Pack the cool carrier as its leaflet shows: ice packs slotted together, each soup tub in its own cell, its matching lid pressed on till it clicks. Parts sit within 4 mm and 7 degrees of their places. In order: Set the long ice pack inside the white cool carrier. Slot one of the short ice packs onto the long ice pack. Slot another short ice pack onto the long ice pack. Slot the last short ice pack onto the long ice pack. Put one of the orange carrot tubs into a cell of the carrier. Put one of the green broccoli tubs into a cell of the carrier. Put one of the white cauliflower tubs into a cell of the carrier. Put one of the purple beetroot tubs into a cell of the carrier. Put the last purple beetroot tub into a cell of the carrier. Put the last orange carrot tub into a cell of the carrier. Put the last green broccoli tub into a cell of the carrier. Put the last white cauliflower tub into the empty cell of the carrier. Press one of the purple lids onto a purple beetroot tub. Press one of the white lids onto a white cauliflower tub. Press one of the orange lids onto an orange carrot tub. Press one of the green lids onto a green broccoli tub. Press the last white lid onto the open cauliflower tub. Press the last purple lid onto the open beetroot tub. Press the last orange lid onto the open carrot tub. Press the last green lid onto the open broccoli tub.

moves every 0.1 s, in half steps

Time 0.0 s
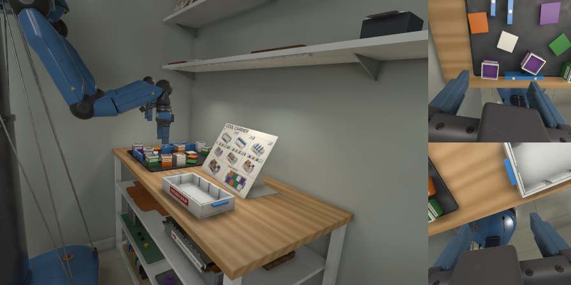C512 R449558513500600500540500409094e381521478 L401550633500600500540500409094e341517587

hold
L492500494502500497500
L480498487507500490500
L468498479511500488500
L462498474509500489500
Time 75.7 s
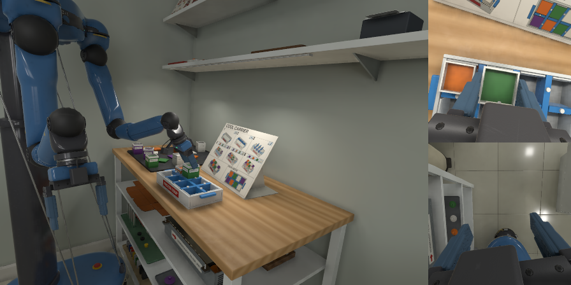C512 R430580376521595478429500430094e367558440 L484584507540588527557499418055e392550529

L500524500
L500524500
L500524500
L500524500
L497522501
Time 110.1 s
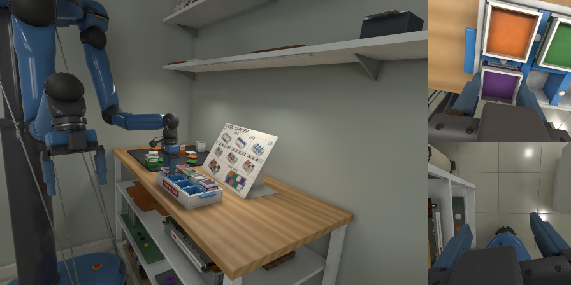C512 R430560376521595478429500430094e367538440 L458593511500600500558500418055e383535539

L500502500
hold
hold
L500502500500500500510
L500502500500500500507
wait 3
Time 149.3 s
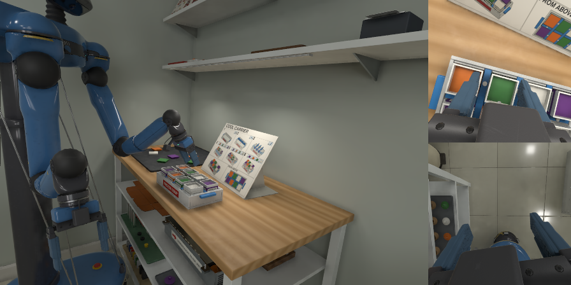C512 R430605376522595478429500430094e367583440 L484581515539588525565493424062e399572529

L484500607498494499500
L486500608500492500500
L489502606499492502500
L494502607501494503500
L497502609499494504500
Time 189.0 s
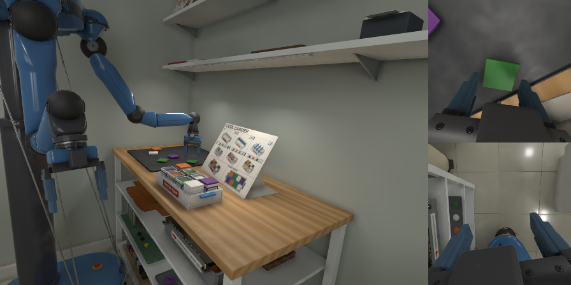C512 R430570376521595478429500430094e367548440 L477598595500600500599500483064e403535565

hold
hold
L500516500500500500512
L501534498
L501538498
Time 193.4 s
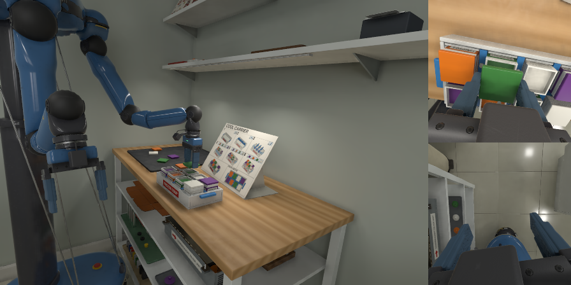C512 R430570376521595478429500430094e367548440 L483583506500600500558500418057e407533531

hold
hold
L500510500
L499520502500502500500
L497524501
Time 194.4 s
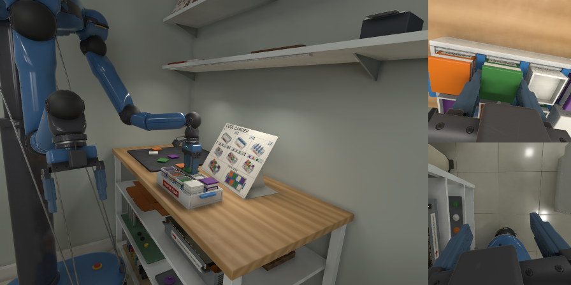C512 R430569376522595478429500430094e367548440 L483590507501600500557499418057e407533532

L499526502
L499526502
hold
hold
L499516502
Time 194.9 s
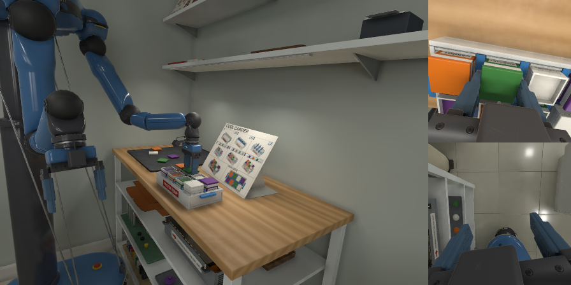C512 R429570376522595478429500430094e367548440 L483590507501600500557500418057e407533532

L499506502
L500500500
L500498500
hold
hold
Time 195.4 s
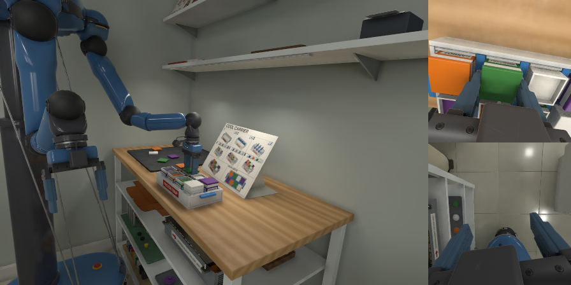C512 R430570376521595478429500430094e367549440 L483590507500600500557500418057e407533532

L500498500500500500510
L500498500500500500507
hold
hold
hold
hold
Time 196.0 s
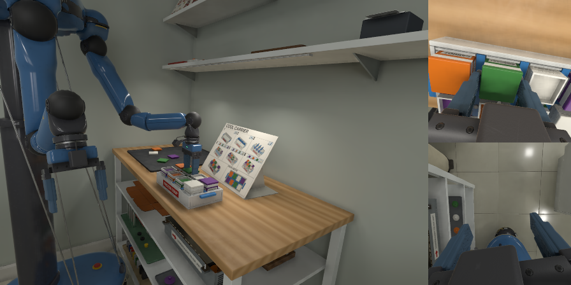C512 R430570376521595478429500430094e367548440 L483590507500600500557500418064e407533532

L500490500
L500474500
L493456510500502500500
L482444527500504500500
L469452549500504500500
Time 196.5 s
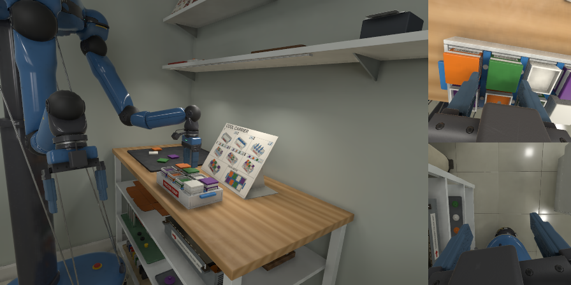C512 R430570376521595478429500430094e367548440 L481581509501600500555499417064e405534533

L457472572500504500500
L448490588499506497500
L448500593500506493500
L448504593500506493500
L446504592502506494500
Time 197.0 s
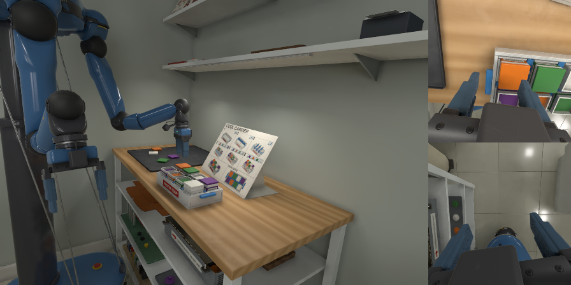C512 R430570376521595478429500430094e367548440 L468578532506600499551496414064e390543543

L446504592503506495500
L446504592503508495500
L447502594505508496500
L447502594504506498500
L446504592504506501500
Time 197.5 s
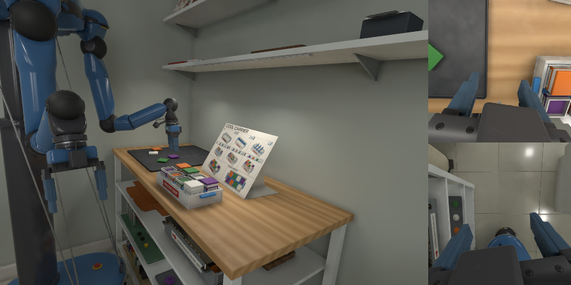C512 R430570376522595478429500430094e367548440 L454578558510599500545496411064e373547549

L445504593504506501500
L445504593506506502500
L445504593506506502500
L445504593506506502500
L445502593505508503500
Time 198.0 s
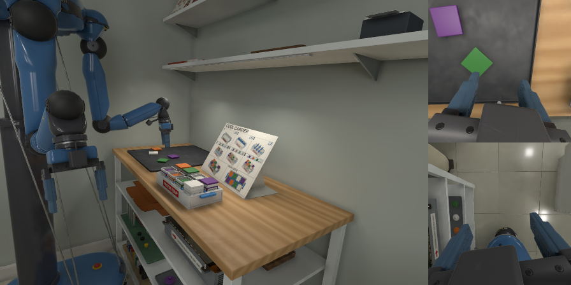C512 R430570376522595478429500430094e367548440 L439579583510599504539499408064e365548550

L446502592504508505500
R500500500 L445504593505506503500
L445504593505506503500
L445504593504506505500
L445502593503506507500
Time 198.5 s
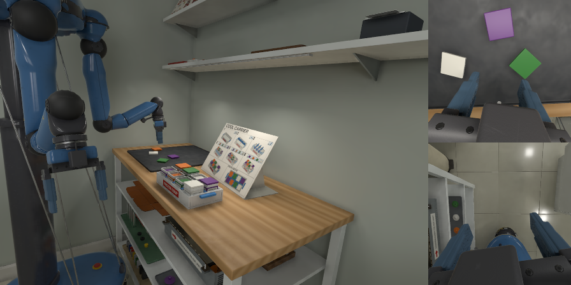C512 R430570376522595478429500430094e367548440 L424580608508600506533503406064e365548554

L445502593501506506500
L447514590498506506500
L450534582494506508500
L462552561492504509500
L479568532494504508500
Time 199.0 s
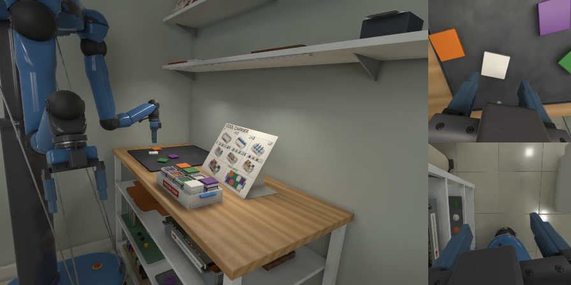C512 R430570376522595478429500430094e367548440 L411586630502600501527500404064e369546564

L493566510498504503500
L499550502
L500530500
L501514498
hold
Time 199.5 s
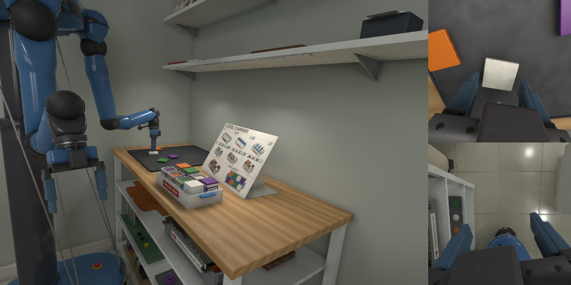C512 R430570376522595478429500430094e367548440 L410598632500600500526500403064e369546564

L500500500
hold
L500508500499502502512
L498524499
L499534502
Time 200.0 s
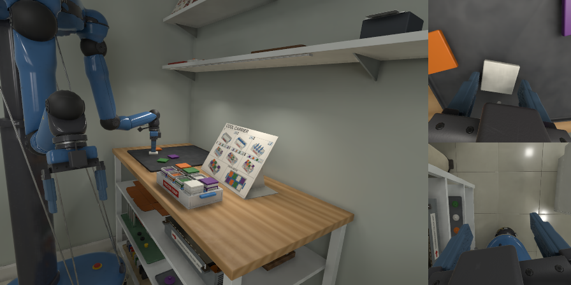C512 R430570376521595478429500430094e367548440 L410602632500600499525499403064e369546564

L499534502
L500524500
hold
L500502500
hold
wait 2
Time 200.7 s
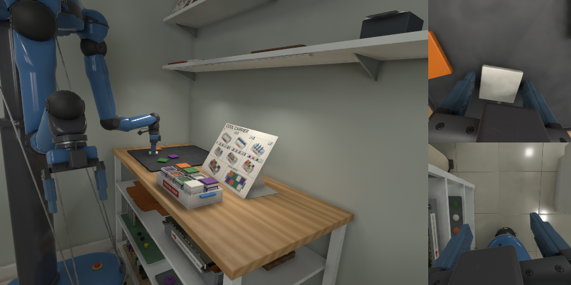C512 R430570376521595478429500430094e367548440 L410606632500600499525500403076e369546564

hold
L500500500502500501460
L500500500502500501460
L498500499500500500460
hold
L500498500500500500460
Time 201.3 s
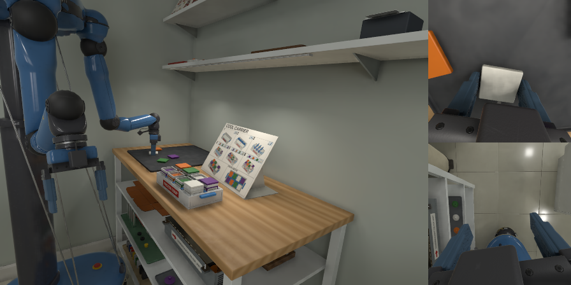C512 R430570376521595478429500430094e367548440 L410606632499600500525500403058e368546564

L500498500500500500460
L500500500500500500490
L500500500500500500490
L500490500500500500490
L500472500
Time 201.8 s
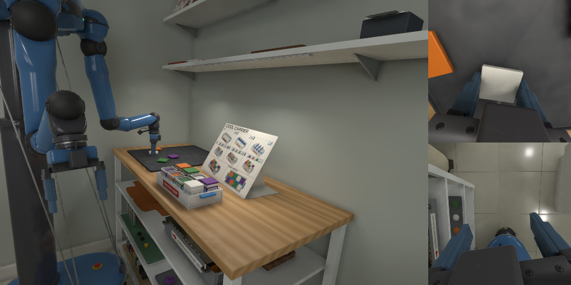C512 R430570376521595478429500430094e367548440 L410605632499600500525500403057e369546564

L501450498
L503432495500498500500
L511422481501496498500
L526426457501494498500
L542442434502494497500
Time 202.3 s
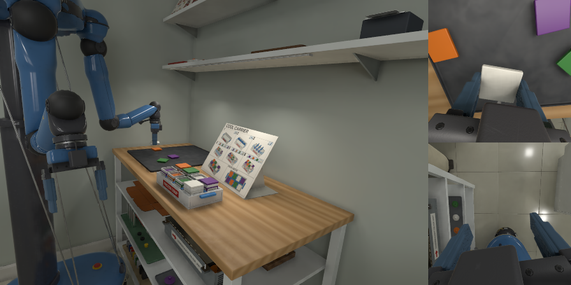C512 R430570376522595478429500430094e367548440 L414586625501600502528501404057e369547562

L552464419503494495500
L554484411503494495500
L557496408501494496500
L557500408498494496500
L557502408497494498500
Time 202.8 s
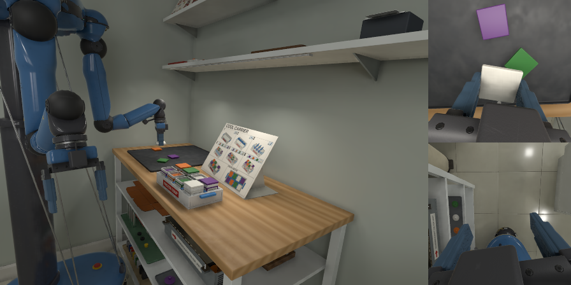C512 R430570376521595478429500430094e367548440 L428582603504600504533503406057e366548553

L555502407497492498500
L555502407497492498500
L557502408497494498500
L557502408496494499500
L555502407496492499500
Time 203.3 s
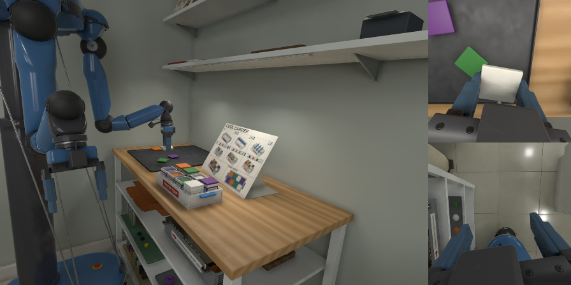C512 R430570376521595478429500430094e367548440 L442583578504600502539501408057e368548551

L555502407496492499500
L557502408496494502500
L555502407496494502500
L555502407498494503500
L556500405498494503500
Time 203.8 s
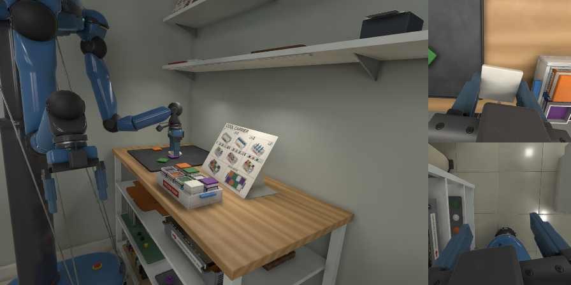C512 R430570376521595478429500430094e367548440 L457583553502600501545500411057e379546549

L555500407498492503500
L555502407498492503500
L557502408499494502500
L557500408500494500500
L555500407498494499500
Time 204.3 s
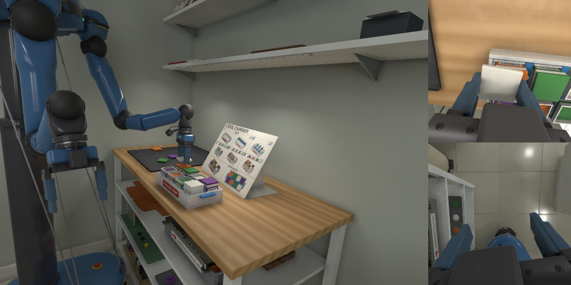C512 R430570376521595478429500430094e367548440 L474583525499600501551501414057e395540541

L555500407498494499500
L555500410498494499500
L557500408498494499500
L553500413498494499500
L547500423498496499500
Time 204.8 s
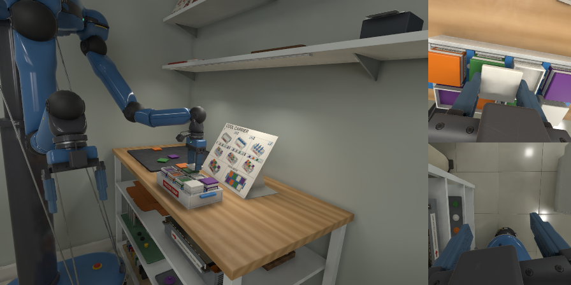C512 R430570376521595478429500430094e367548440 L487584502499600500556501417057e412529529

L537500438498496499500
L526498455
L515498474
hold
hold
